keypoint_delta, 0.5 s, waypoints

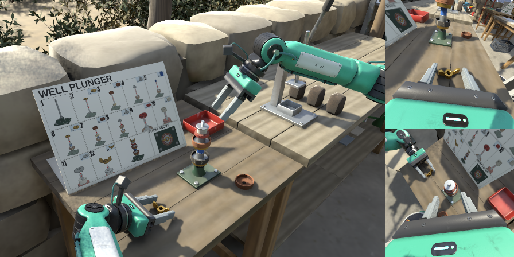R 100 427 771, -54 83 -16, -28 0 96, 56. L -52 634 598, 67 38 64, 68 1 -73, 63. Camera 654, 3 54 84, 100 -5 0

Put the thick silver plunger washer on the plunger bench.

R500500500 L476471477499501500499500500
